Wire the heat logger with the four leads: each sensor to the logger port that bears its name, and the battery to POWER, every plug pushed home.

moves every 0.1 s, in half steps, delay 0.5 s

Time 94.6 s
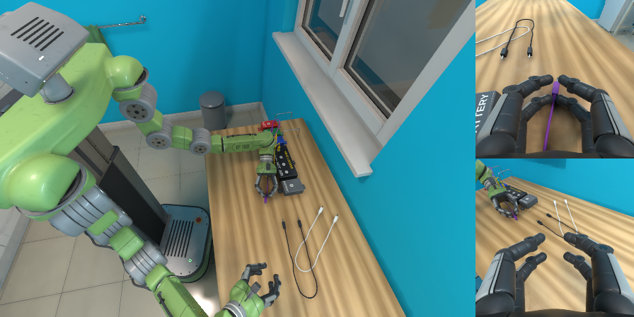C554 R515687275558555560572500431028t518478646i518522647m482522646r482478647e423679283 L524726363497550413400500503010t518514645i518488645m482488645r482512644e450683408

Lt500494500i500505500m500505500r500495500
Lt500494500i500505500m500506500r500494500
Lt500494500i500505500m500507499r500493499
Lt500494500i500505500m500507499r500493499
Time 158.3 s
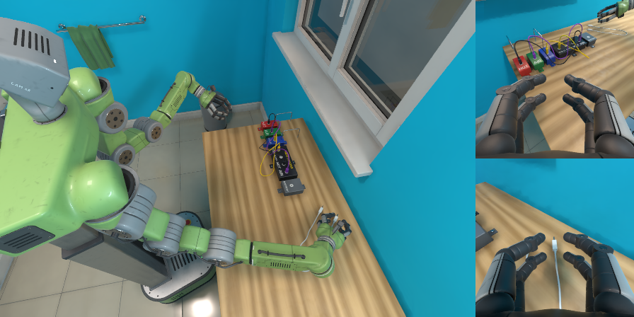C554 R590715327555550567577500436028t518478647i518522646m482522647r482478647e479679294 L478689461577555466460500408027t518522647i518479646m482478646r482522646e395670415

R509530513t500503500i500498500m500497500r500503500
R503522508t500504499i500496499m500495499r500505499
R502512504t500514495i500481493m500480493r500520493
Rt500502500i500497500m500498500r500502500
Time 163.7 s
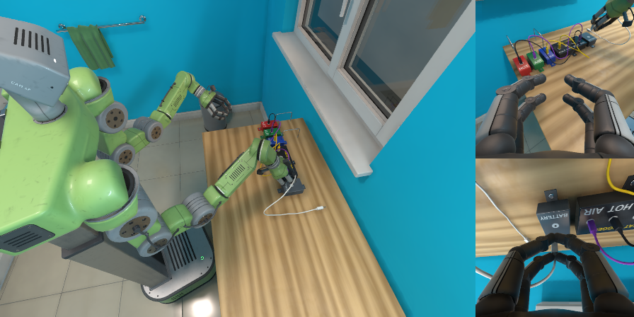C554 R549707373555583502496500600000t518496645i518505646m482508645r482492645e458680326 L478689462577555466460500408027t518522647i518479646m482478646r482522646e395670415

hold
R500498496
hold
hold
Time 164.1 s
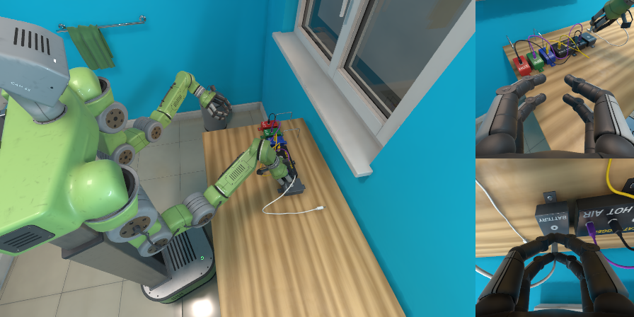C554 R549707373555583502496500600000t518496645i518505646m482508645r482492645e458680326 L478689462577555466460500408027t518522647i518479646m482478646r482522646e395670415

hold
hold
hold
R498510498502500502500
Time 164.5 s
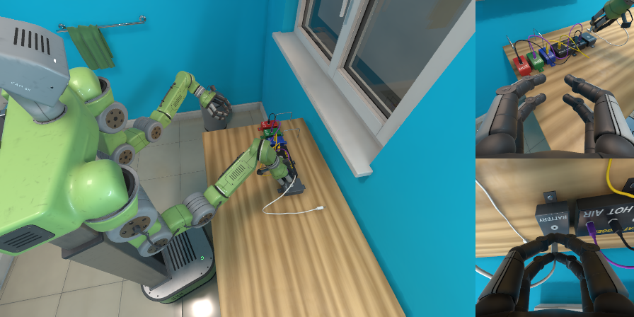C554 R549707373555583502496500600000t518496645i518505646m482508645r482492645e458680326 L478689462577555466460500408027t518522647i518479646m482478646r482522646e395670415

R498520500
R498522500502500502500
R498516500
R498510498
R498506498
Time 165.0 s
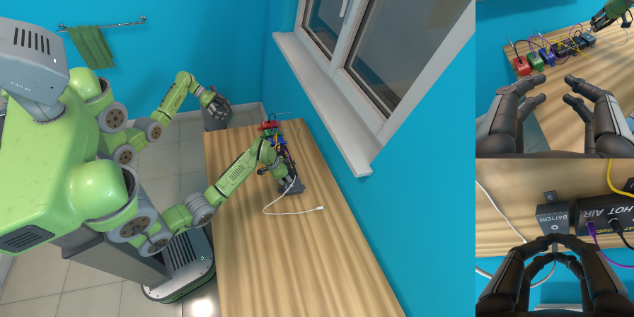C554 R549707373555583502496500600000t518496645i518505646m482508645r482492645e458680326 L478689462577555466460500408027t518522647i518479646m482478646r482522646e395670415

R500506498
R500506498
R500506498
R498508498
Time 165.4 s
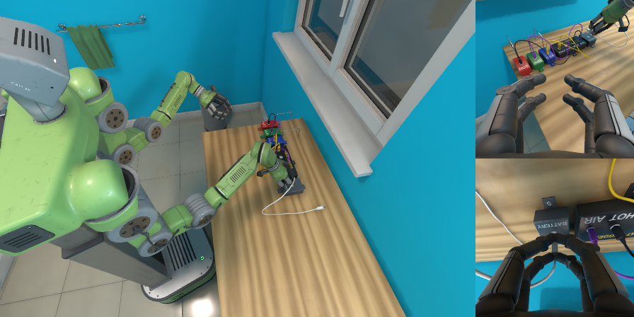C554 R549712373554584503496499600000t518496645i518505646m482508645r482492645e458681325 L478689462577555466460500408027t518522647i518479646m482478646r482522646e395670415

R498514498
R498522498
R500524498
R498526498
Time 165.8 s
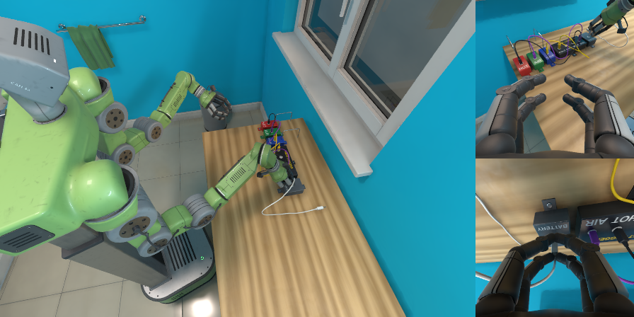C554 R549713373554584503496499600000t518496645i518505646m482508645r482492645e457682325 L478689462577555466460500408027t518522647i518479646m482478646r482522646e395670415

R498524498500500502500
R496516498
R496506498
R498496498
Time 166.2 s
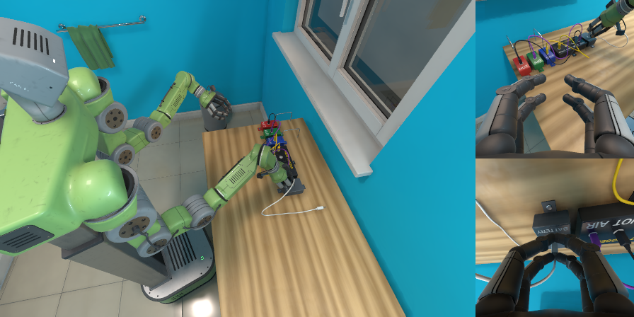C554 R549715373555584503496499600000t518496645i518505646m482508645r482492645e457683325 L477689462577554466460500408027t518522647i518479646m482478646r482522646e395670415

R498494498
hold
hold
Rt500525483i500463472m500465476r500535475
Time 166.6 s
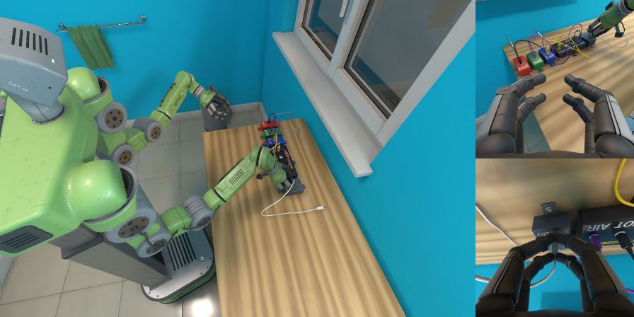C554 R549716373555583503496499600000t518496645i518505646m482508645r482492645e457683324 L477689461577554466460500408027t518522647i518479646m482478646r482522646e395670415

Rt500511492i500480487m500481489r500520488
Rt500493500i500504499m500502500r500499500
Rt500487502i500513501m500510502r500490502
Rt500489502m500512502r500489502
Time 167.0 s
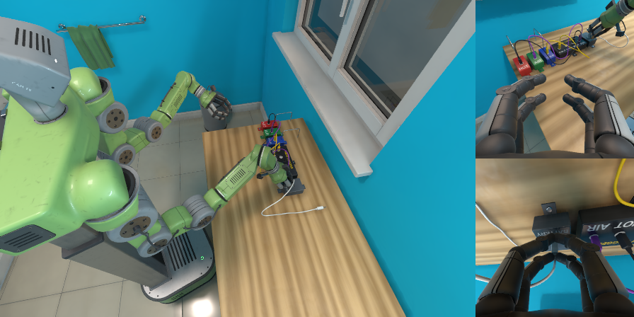C554 R549716373554584503496499600000t518496645i518505646m482508645r482492645e457683325 L478689462577555466460500408027t518522647i518479646m482478646r482522646e395670415

Rr500490501
Rm500504501r500496500
Rm500500501r500499500
R488490499t500496500i500505500m500503500r500497500
R468474497
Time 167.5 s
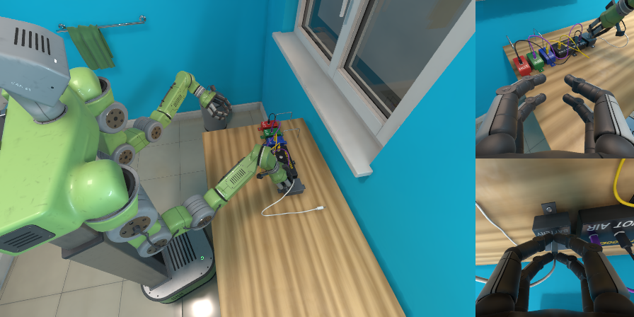C554 R549715373554584503496499600003t518489645i518508645m482510645r482489646e457683325 L478689462577555466460500408027t518522647i518479646m482478646r482522646e395670415

R448450496506508499500e473502493
R440424499519520496500e473498493
R448412498531534495500
R466416494543546495500
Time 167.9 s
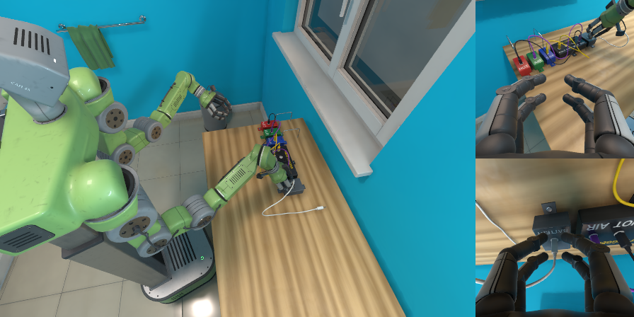C554 R549715373554584503496499600019t518482647i518517646m482519647r482481647e457683325 L478689462577555466460500408027t518522647i518479646m482478646r482522646e395670415

R492434485549554495500
R517456472551554497500
R534474462553554498500
R543486460555552498500
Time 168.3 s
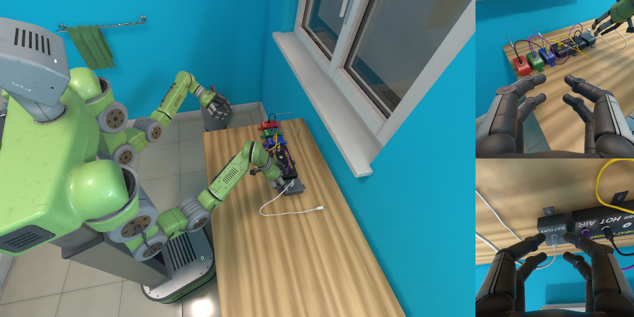C554 R540706373556583504502493600027t518478647i518522646m482522647r482478647e452683323 L478689462577554466460500408027t518522647i518479646m482478646r482522646e395670415

R545494461555550498500
R542498462554550500500
R542500462556550500500
R542502462558548500500
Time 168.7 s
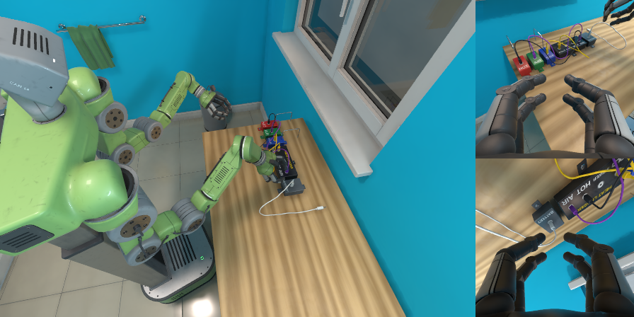C554 R538692371561579511535462586028t518478647i518522646m482522647r482478647e449681320 L478689462577554466460500408027t518522647i518479646m482478646r482522646e395669415

R544504463558546502500
R542506462558544504500
R543510460558544504500
R543514460560544505500
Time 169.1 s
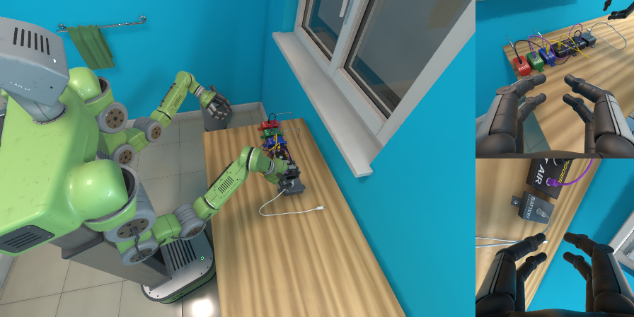C554 R547690363566573517560435547028t518478647i518522646m482522647r482478647e450682316 L478689462577554466460500408027t518522647i518479646m482478646r482522646e395669415

R541520460560542507500
R538528464561540509500
R534538467561540509500
R529550475561538509500
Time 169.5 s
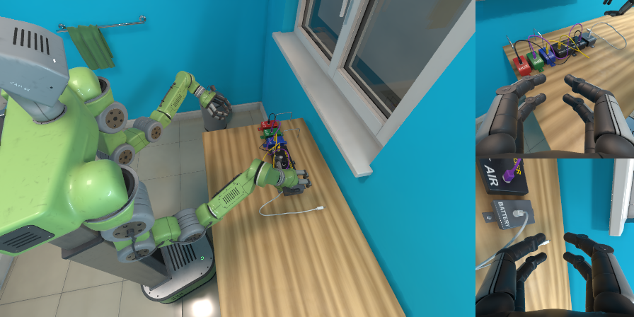C554 R557691356570567523570429495028t518478647i518522646m482522647r482478647e451684312 L478689462577555466460500408027t518522647i518479646m482478646r482522646e395669415

R522562482561536511500
R517570490559534510500
R511566493549528509500
R506552497534518506500
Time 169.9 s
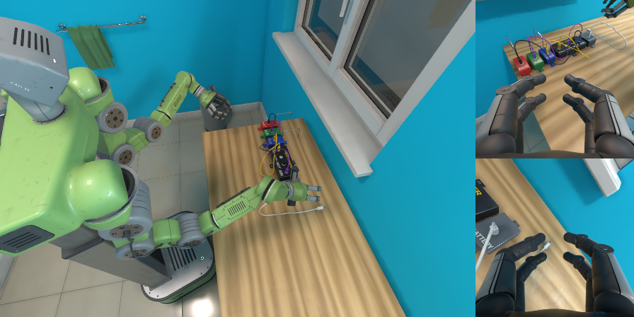C554 R566695349574560529565447446028t518478647i518522646m482522647r482478647e451686309 L478689461577555466460500408027t518522647i518479646m482478646r482522646e395669415

R502532498520510502500
hold
R498502498
hold
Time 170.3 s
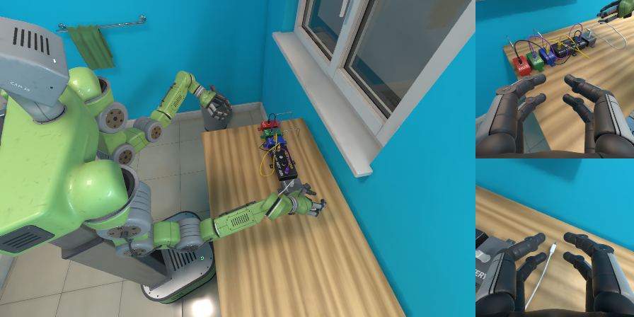C554 R572707345578553534549483414028t518478647i518522646m482522647r482478647e450689306 L478689461577555466460500408027t518522647i518479646m482478646r482522646e395669415

R498500500500500500500
R504504502
R511514505500502500500
R517522508
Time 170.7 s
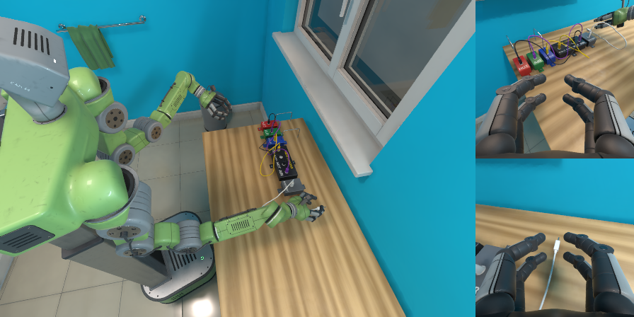C554 R573715345579550535541500409028t518478647i518522646m482522647r482478647e448692306 L478689461577555466460500408027t518522647i518479646m482478646r482522646e395669415

R523530511500502500500
R521532510500504500500
R517532508
R510526503t500504500i500495500m500496500r500505500
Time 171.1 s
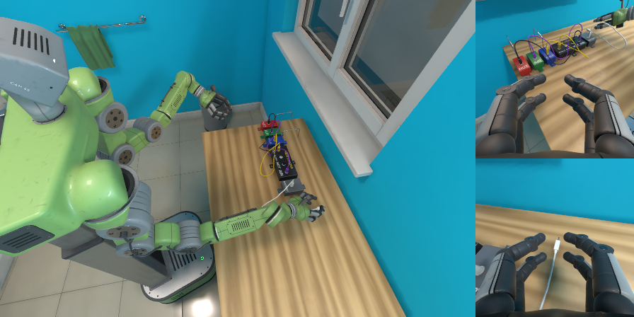C554 R573716345579550535541500409028t518478647i518522646m482522647r482478647e449692306 L478689461577555466460500408027t518522647i518479646m482478646r482522646e395669415

R506518501t500509497i500489496m500488496r500512496
R502508498t500502500i500499500m500498500r500502500
R500502500t500504499i500495499m500495499r500505499
Rt500512495i500483493m500483493r500517493
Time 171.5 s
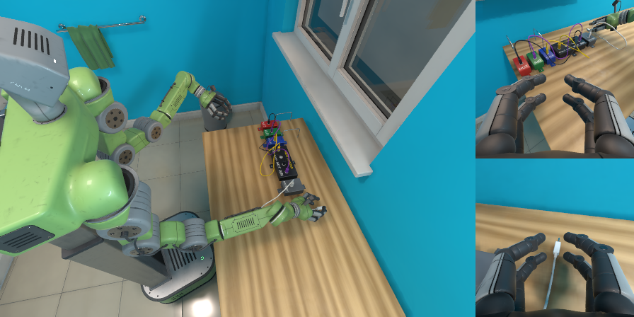C554 R578722347580550533539500408028t518478647i518522646m482522647r482478647e453692307 L478689461577555466460500408027t518522647i518479646m482478646r482522646e395670415

Rt500518492i500475489m500476489r500524489
Rt500522488i500469482m500469481r500531481
Rt500522488i500471481m500465477r500534477
Rt500522487i500471480m500464476r500535476
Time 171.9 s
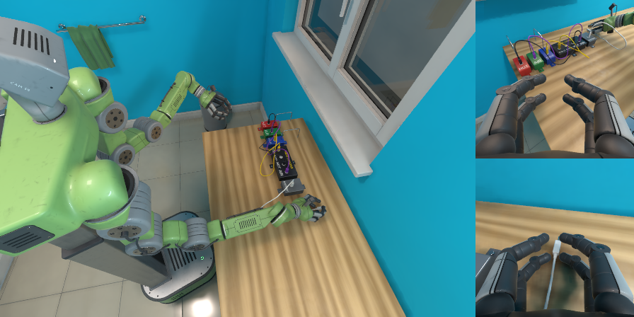C554 R580725348580550533538500408017t518484646i518516645m482515645r482485645e455692308 L478689461577555466460500408027t518522647i518479646m482478646r482522646e395669415

Rt500522486m500464475
Rt500523486i500470480m500463474r500536475
hold
Ri500470479
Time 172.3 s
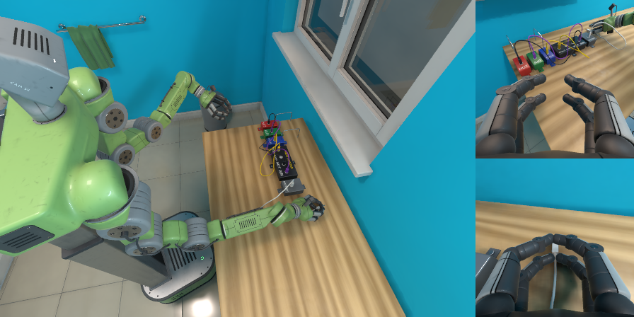C554 R580726348580550533538500408000t518493642i518503640m482509643r482492643e455692308 L478689461577555466460500408027t518522647i518479646m482478646r482522646e395670415

Ri500469478m500463473r500537473
Rt500523485
hold
hold
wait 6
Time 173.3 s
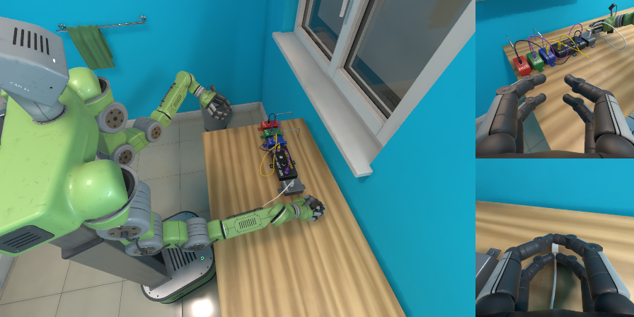C554 R579725348580550533538500408000t518494643i518503641m482508644r482492644e455692308 L478689461577555466460500408027t518522647i518479646m482478646r482522646e395669415

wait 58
R500498498
hold
R500492498
R498470500
R498440502494496497500
R499404512473484493500
R497384526451472491500
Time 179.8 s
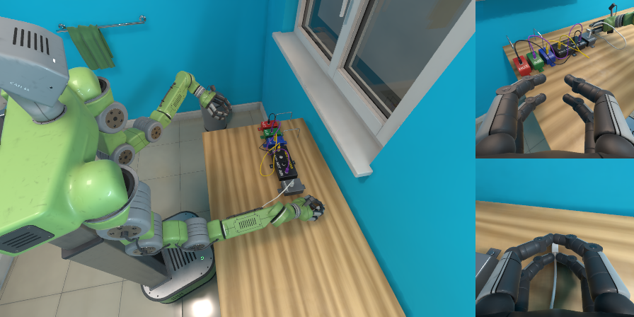C554 R579725348580550533538500408000t518494643i518503641m482508644r482492644e455692308 L478689461577555466460500408027t518522647i518479646m482478646r482522646e395669415

R496386538439466489500
R495404548435462489500m500462473
R489426561435460489500e534470536
R482446570437458489500t500524485e528474539
